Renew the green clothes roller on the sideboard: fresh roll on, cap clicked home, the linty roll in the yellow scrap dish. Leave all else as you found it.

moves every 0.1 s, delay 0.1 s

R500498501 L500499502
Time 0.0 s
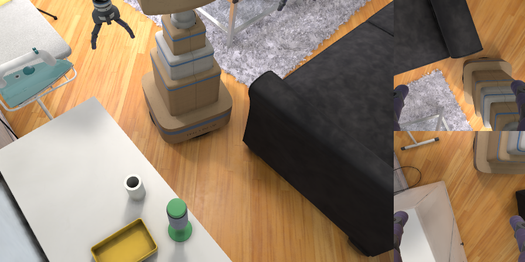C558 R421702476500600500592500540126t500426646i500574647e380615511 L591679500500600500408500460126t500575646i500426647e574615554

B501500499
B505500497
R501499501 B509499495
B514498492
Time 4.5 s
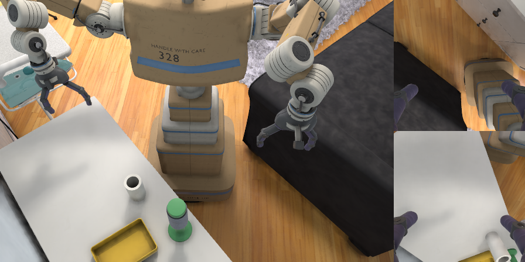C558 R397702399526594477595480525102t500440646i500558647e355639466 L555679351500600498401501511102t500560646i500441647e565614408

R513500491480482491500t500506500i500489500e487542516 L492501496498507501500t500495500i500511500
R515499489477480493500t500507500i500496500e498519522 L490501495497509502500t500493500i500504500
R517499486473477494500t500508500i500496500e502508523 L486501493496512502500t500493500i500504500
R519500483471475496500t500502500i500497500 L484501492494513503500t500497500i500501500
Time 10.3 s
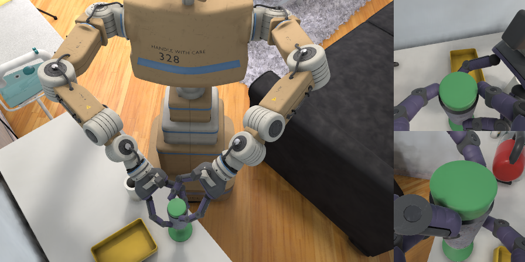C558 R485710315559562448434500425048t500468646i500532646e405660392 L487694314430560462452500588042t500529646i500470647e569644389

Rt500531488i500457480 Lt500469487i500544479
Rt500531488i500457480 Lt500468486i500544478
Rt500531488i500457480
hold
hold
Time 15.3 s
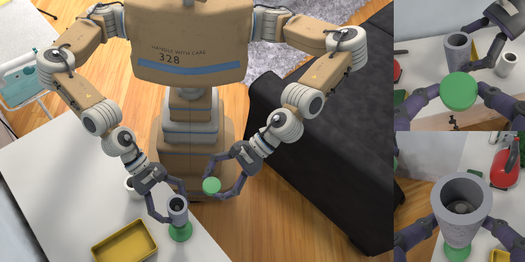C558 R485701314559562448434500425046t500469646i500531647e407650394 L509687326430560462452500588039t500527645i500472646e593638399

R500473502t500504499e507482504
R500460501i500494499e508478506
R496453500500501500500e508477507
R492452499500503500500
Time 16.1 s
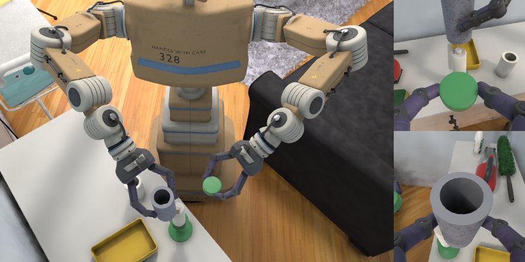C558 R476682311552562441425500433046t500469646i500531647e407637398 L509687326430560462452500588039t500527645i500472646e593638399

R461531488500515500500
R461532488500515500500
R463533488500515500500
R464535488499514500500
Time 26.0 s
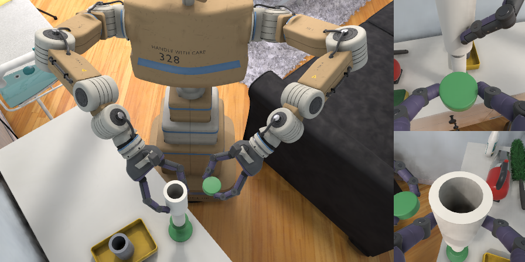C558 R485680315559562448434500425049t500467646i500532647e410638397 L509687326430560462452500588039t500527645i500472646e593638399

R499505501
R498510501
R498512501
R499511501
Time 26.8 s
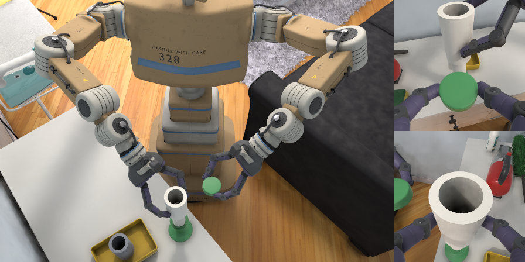C558 R485688314559562447434499425049t500467646i500532647e408642396 L509687326430560462452500588039t500527645i500472646e593638399

R500530502
R500533502
R499534502e502515495
R499530502
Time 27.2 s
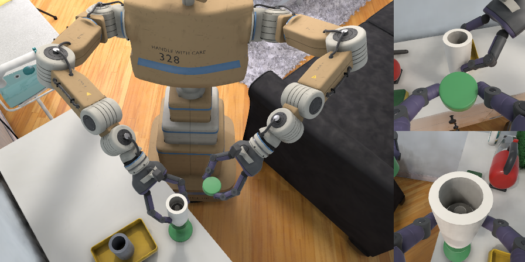C558 R485702314559562448434500425049t500467646i500532647e407649394 L509687326430560462452500588039t500527645i500472646e593638399

R499521502
R499514502
R499506501
hold
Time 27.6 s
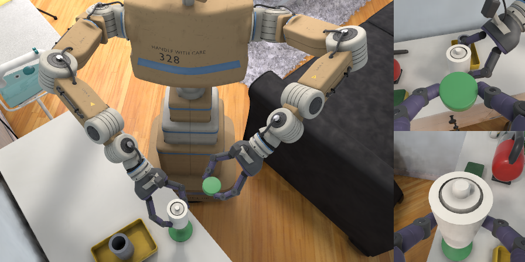C558 R485710314559562447434499425048t500467646i500532647e407653393 L509687326430560462452500588039t500527645i500472646e593638399

hold
L493500498
L484501493
L473502488
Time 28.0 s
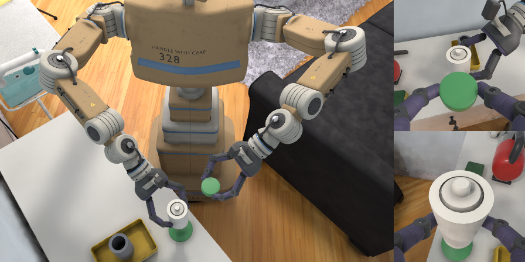C558 R485710314559562448434499425048t500467646i500532647e407653393 L506687324430560462452500588039t500527645i500472646e590638398

L466503484
L462504482
L465504483
L472504487
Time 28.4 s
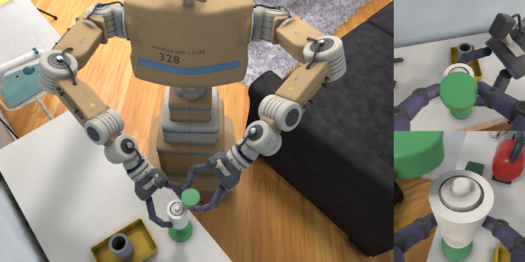C558 R485711314559562448434500425048t500467646i500532647e407653393 L493689318430560462453500588039t500527645i500472646e578640393

R500499502 L482502491
L491500497
hold
hold
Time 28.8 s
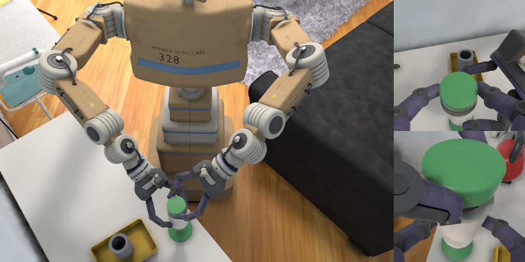C558 R485711314559562447434499425048t500467646i500532647e407653393 L486690314430560462452500588039t500527645i500472646e568643390

L501499501
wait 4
L501499502
hold
hold
hold
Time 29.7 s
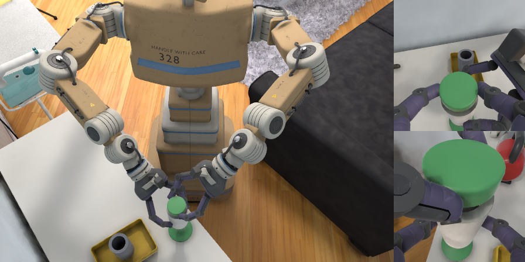C558 R485711314559562448434499425048t500467646i500532647e407653393 L486690314430560462452500588039t500527645i500472646e568643390

L501501502
L501503502
L501504501
L501504501
hold
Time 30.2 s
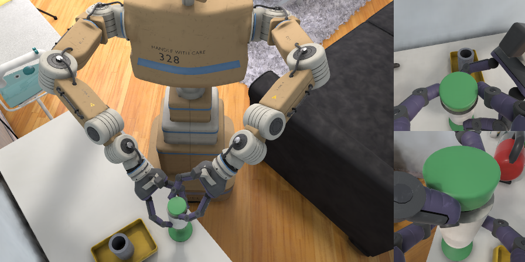C558 R485711314559562448434499425048t500467646i500532647e407653393 L487692314430560462452500588039t500527645i500472646e569644390

L500500502
hold
hold
L501502501
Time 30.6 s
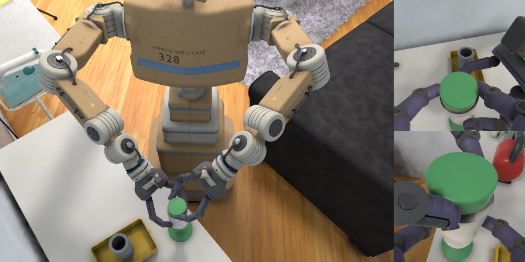C558 R485711314559562448434499425048t500467646i500532647e407653393 L487693314430560462452500588039t500527645i500472646e569644389

L501507501
L500509502
L501511502
L501511502
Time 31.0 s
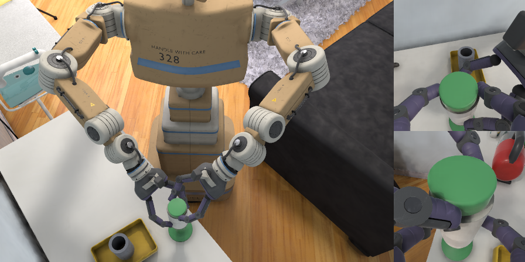C558 R485711315559562447434499425048t500467646i500532647e407653393 L487694314429559461452501588039t500527645i500472646e569645389

hold
hold
L501505502
L501501502
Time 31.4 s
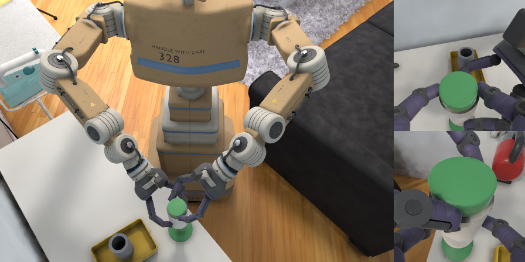C558 R485711315559562448434499425048t500467646i500532647e407653393 L487694314429559461452501588038t500527645i500472646e569646389

L501497501
L501494502
L501493502
L500494502
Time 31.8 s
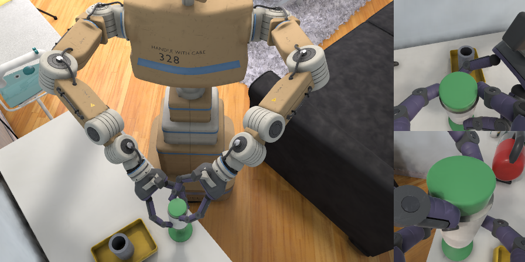C558 R485711314559562448434500425048t500467646i500532647e407653393 L487694314430560462452500588039t500527645i500471646e569645389

hold
hold
L500500502
Rt500502500i500496499 L501503502t500476492i500535486
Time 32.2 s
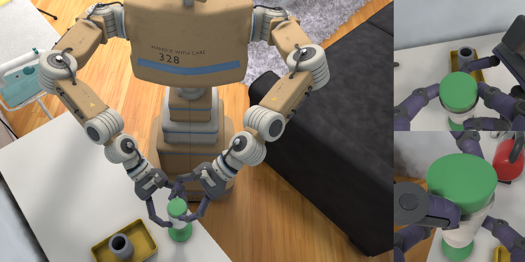C558 R485710314559562448434499425048t500467646i500532647e407653393 L487693314430560462452500588039t500527645i500471646e569645389

Rt500501500i500499500 L501503502t500492498i500513497
Rt500499500i500501500 Lt500501500i500499500
Rt500497500i500503500 Lt500503500i500497500
Rt500495500i500505500 Lt500504500i500495500
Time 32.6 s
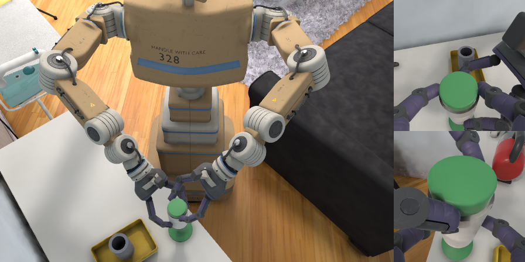C558 R485711314559562448434500425050t500466646i500533647e407653393 L487694314430560462452500588043t500529645i500470646e569645389

Rt500494500i500507500 Lt500508500i500493500
Rt500496500 Li500495500
Ri500503500 Lt500504500
R499498502t500495500i500506500 L501498502t500505500i500495500
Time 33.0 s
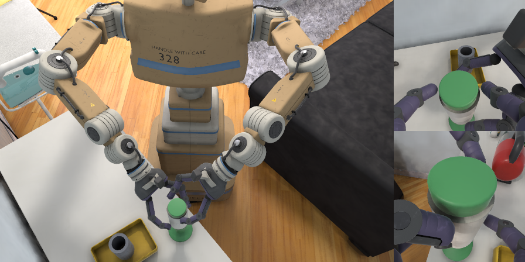C558 R485711314559562448434500425062t500460646i500539647e407653393 L487694314430560462452500588056t500537645i500464646e569645389

R494496506i500505500 L507496505
R488493512 L514493509
R483490517 L521490513
R478488521 L526487516
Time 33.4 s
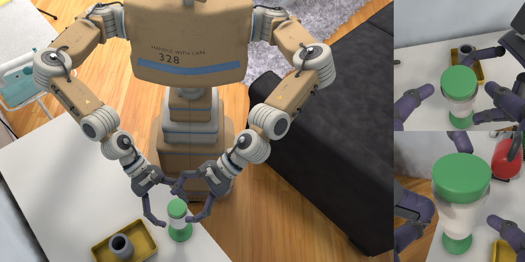C558 R480709318559562447433499425071t500456646i500544647e401651395 L492692317430560461452500588064t500541645i500460646e576643391

R474482524 L530482518
R471477527 L534477519
R472475527 L534475520
R473475525 L533475519
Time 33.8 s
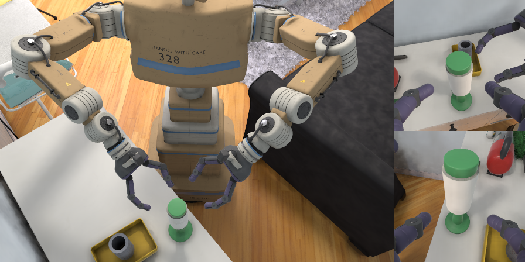C558 R470702327559561447433499425071t500456646i500544647e390647401 L504685323430560461452501588064t500541645i500459646e586639396

R479480519 L525481514
R485486513 L517487509
R493493507 L508493505
L503496503
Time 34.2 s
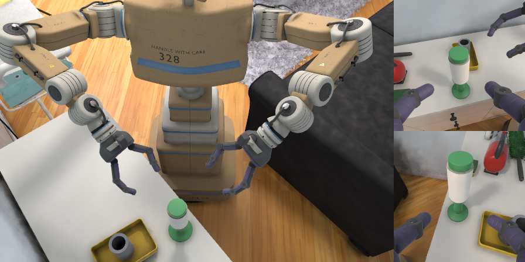C558 R462695334559561447433499425071t500456646i500544647e380643408 L513678328430560461452500588064t500541645i500459646e596635403

hold
R500498501
L500499501
hold
hold
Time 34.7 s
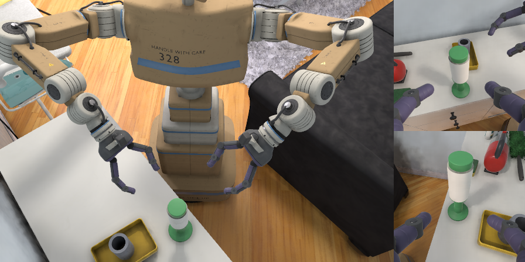C558 R462694334559562448434500425071t500456646i500544647e380642409 L513678328430560462452500588064t500541645i500459646e596634403

R500499501
hold
hold
hold
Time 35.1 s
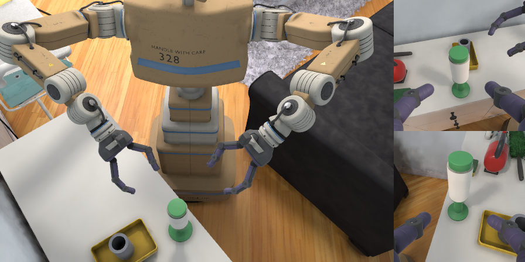C558 R462694334559562448434500425071t500456646i500544647e380642409 L513678328430560462452500588064t500541645i500459646e596634403

hold
hold
hold
hold
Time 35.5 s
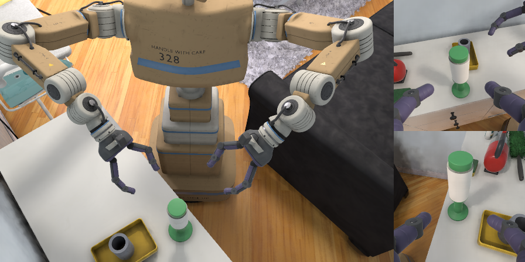C558 R462694334559562448434500425071t500456646i500544647e380642409 L513678328430560462452500588064t500541645i500459646e596634403

done
